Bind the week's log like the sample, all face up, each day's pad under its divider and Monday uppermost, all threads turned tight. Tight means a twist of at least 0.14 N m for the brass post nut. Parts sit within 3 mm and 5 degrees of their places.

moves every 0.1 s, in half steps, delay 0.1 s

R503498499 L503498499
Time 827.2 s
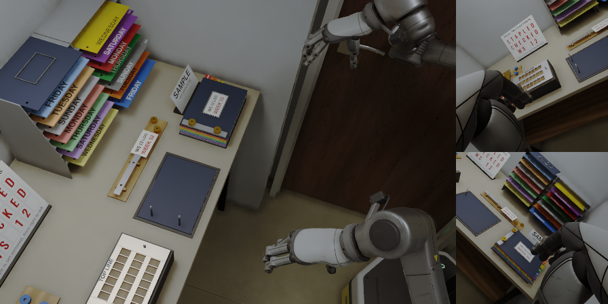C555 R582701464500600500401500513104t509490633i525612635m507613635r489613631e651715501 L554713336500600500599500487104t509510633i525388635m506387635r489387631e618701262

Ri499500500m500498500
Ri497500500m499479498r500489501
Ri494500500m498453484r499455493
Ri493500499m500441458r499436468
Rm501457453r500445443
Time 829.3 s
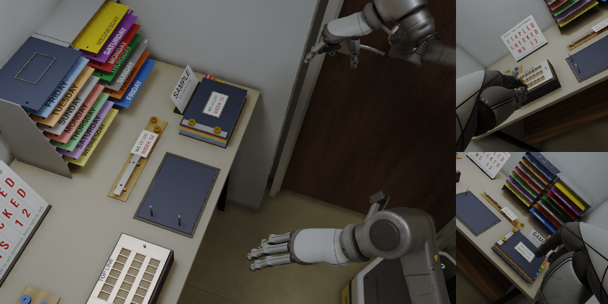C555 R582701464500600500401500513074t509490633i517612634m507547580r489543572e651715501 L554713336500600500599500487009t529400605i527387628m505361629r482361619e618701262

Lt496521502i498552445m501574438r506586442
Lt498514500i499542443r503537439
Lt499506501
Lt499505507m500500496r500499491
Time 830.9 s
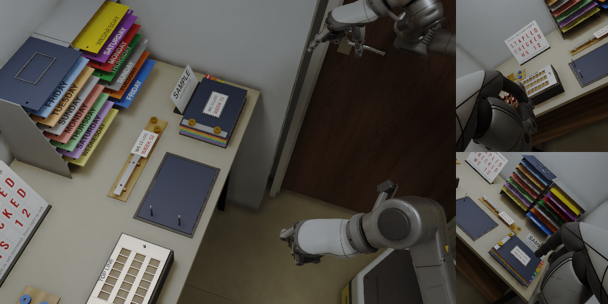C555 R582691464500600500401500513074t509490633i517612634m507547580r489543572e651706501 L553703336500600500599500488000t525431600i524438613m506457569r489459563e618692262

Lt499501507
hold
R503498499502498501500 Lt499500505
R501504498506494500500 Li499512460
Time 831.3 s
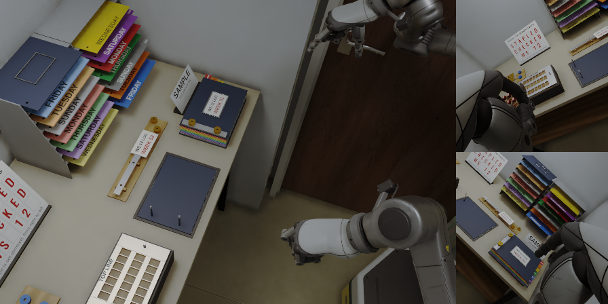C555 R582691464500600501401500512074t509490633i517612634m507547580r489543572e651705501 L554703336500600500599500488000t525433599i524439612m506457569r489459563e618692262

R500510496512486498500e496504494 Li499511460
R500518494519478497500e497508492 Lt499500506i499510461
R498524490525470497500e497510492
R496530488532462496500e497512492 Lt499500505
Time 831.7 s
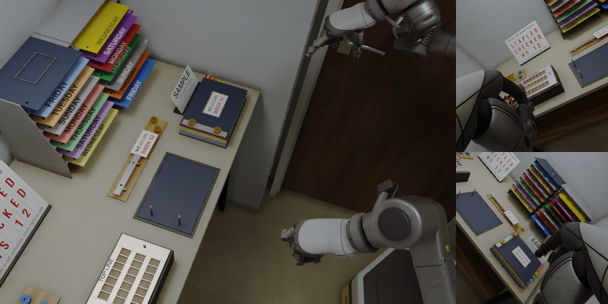C555 R581694463501599511400501500074t509490633i517612634m507547580r489543572e651706501 L554703336500600500599500488000t524434598i524440612m506457569r489459563e618692262

R495536487536454496500e498514490 Li499509462
R493538486541448495500e498514488
R491542485546440493500e496516488 Lt499500506
R490544483551436493500e497518486
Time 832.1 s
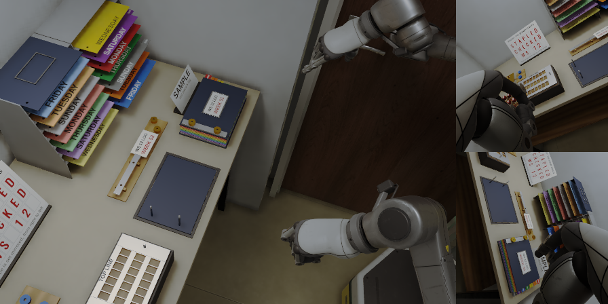C555 R579702462496592538406510467074t509490633i517612634m507547580r489544572e651709499 L554703336500600500599500488000t524434597i524441611m506457569r489459563e618692262

R488546482555432492500e497520486 Li499508464
R488546478558426491500e498520484 Lt499500506
R487546475560424492500e498520484
R484544472560422492500e500520485
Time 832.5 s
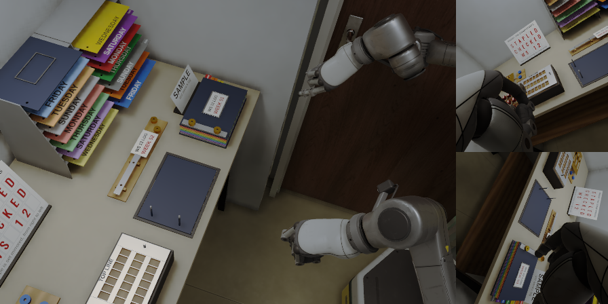C555 R575711459474572565434536434074t509490633i517612634m507547580r489544572e650713496 L554703335500600500599500488000t524435596i524441610m506457569r489459563e618692262

R483542467560422490500e500520485
R486540462560422490500e498520484
R487538458560422492500e500520485
R488536456557426493500e502520486
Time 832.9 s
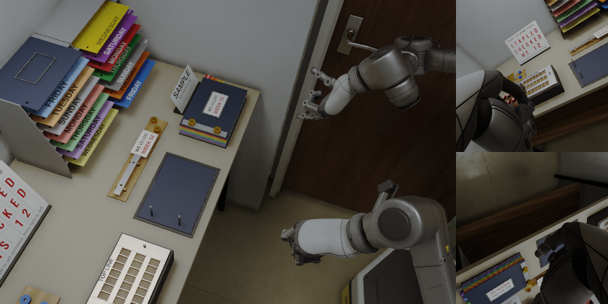C555 R570720451440545566478570433074t509490633i517612634m507547580r489544572e650717493 L554703335500600500599500488000t524435596i524441610m506457569r489459563e618692262

R491534453554428494500e502518486
R496532453550434495500e503516488
R498530454545440495500e502514490
R499528454541446495500e500512489 L502498501t499501508
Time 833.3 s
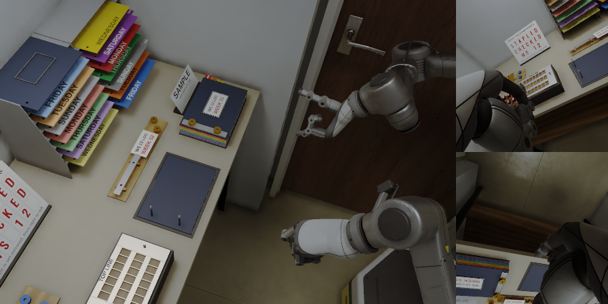C555 R566727439411525539512593466074t509490633i517612634m507547580r489544572e651721490 L554703335500600500599500488000t524436596i524441610m506457569r489459563e618692262

R503524460536452497500e501512492 Lt499499509
R505518467529462499500e503510493 Lt499500510
R504514474522470498500e500506494 Lt499500507
R503508482516480498500e500504496 Lt499503510
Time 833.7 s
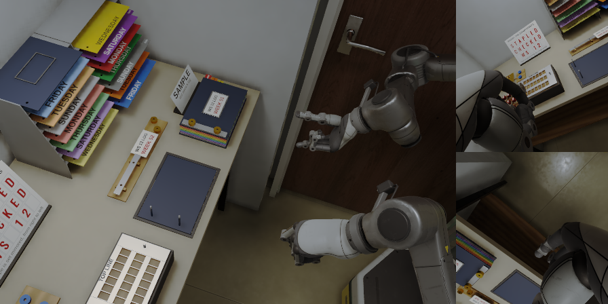C555 R566731431404521518520598490074t509490633i517612634m507547580r489544572e651723489 L553703335500600500599500488000t524435596i524440610m506457569r489459563e618692262

R504504491509488499500e499502497 Lt499500509
Lt499499507
hold
R502498501
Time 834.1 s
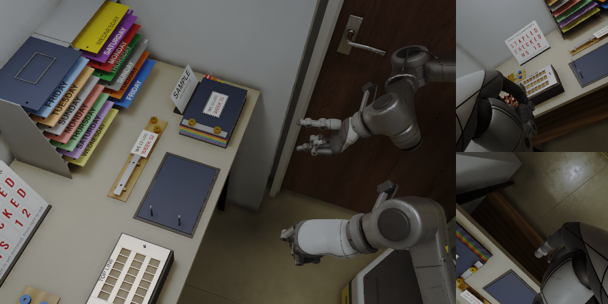C555 R566732429403521512521598498074t509490633i517612634m507547580r489544572e651724488 L553703335500600500599500488000t524435595i524441610m506457569r489459563e618692262

hold
hold
hold
R504498502
R504496502
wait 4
L500498504501500503500
L493498512502500505500e497496503
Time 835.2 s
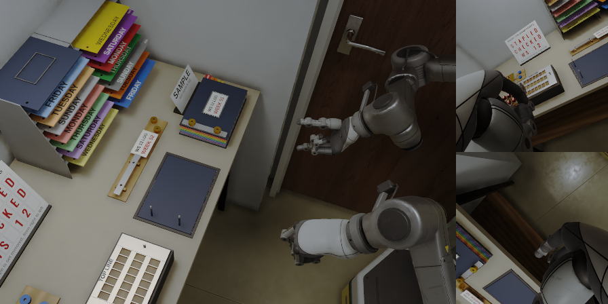C555 R566732429403521512521598498074t509490633i517612634m507547580r489544572e651723488 L553703335500600500599500488000t525435595i524441610m506457569r489459563e618692262

L479498524504502512500e494488504
L467498538507502520500e491482505
L456500553510506528500e491482505
L452498564512512533500e489472506
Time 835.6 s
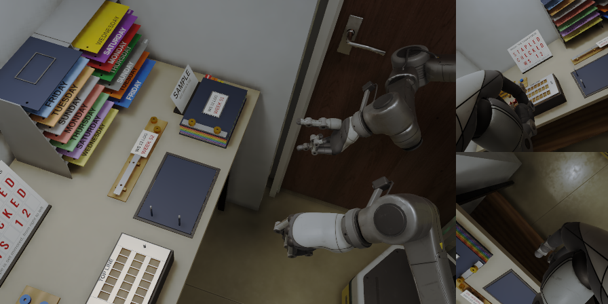C555 R566732429403521512521598498074t509490633i517612634m507547580r489544572e651723488 L549703340492600503599508487000t525435595i524441609m506457569r489459563e617689263

L454500574513518536500e489468506
L464504582513524538500e489466506
L477514586513534538500e492466503
L497526585510544534500e492462503
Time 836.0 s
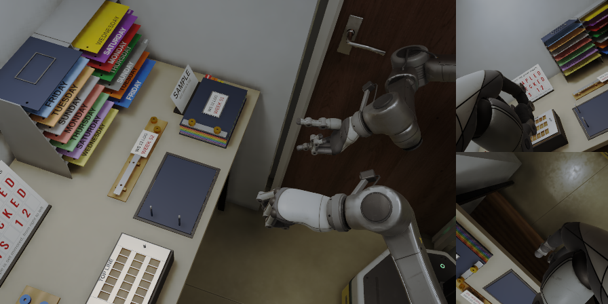C555 R566732429403521512521598498074t509490633i517612634m507547580r489544572e651723488 L538703356470594513592533477000t525435595i524441609m506457569r489459563e614682264

L518542577505552526500e496464500
L540562566500556515500e498466499
L561578547495558507500e498464499
L576592525488558497500e498462499
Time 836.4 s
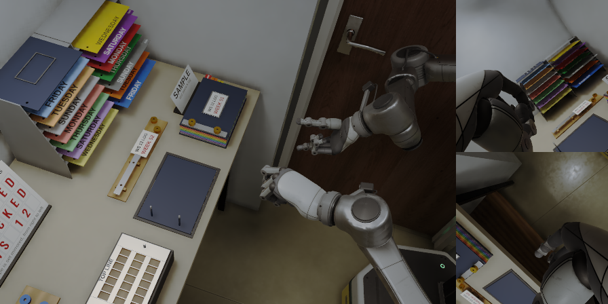C555 R566732429403521512521598498074t509490633i517612634m507547580r489544572e651723488 L540711373460587528571549450000t525435595i524441609m506457569r489459563e613674264

L582598501485554489500e501466498
Re499496502 L580592483483548484500e501470498
Re497500501 L576586469482540482500e501474498
L564568466482532482500
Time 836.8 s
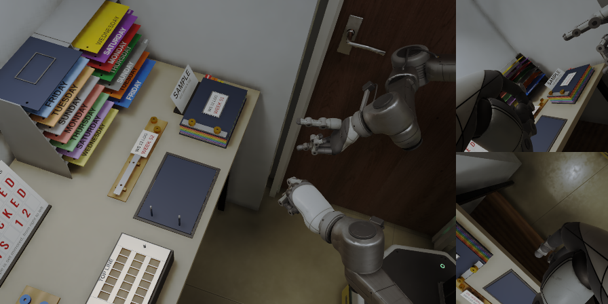C555 R566732429403521512521598498074t509490633i517612634m507547580r489544572e651723489 L558734374478592531546538420000t525435595i524441609m506457569r489459563e614666263

L550550469485522485500
L530526480491512490500t499501508
L513510490t499503511
Lt499499510
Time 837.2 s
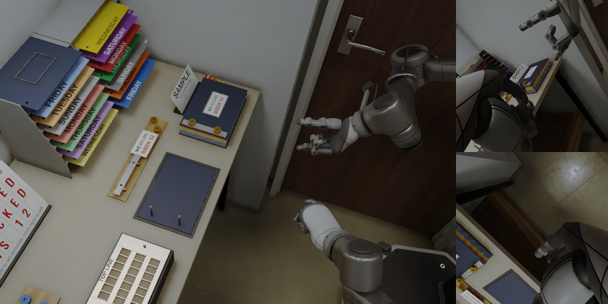C555 R566732429403521512521598498074t509490633i517612634m507547580r489544572e651723489 L567743369489596525538528412000t524435595i524440610m506457569r489459563e614663263

Lt499499508
Lt499501508
Lt499500509
Lt499501510
L504496502t499499509
L506496502
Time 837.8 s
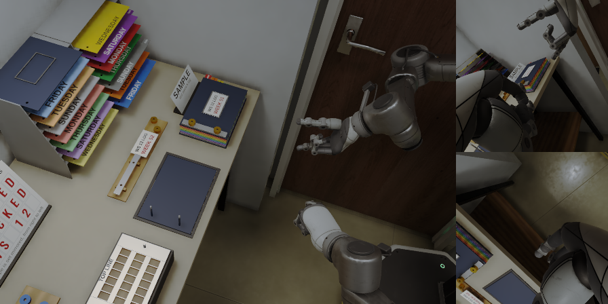C555 R566732429403521512521598498074t509490633i517612634m507547580r489544572e651723489 L567743368490596525538527411000t525435595i524440610m506457569r489459563e614663263

hold
hold
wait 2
B502501499
B507504498
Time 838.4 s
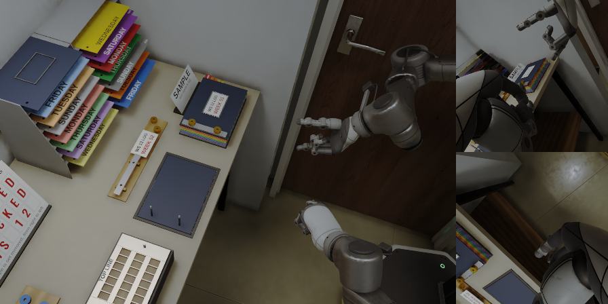C555 R566732429403521512521598498074t509490633i517612634m507547580r489544572e651723489 L567743368490596525538527411000t525434595i524440610m506457569r489459563e614662263

B513508496
B520512494
B527515492
B533519491
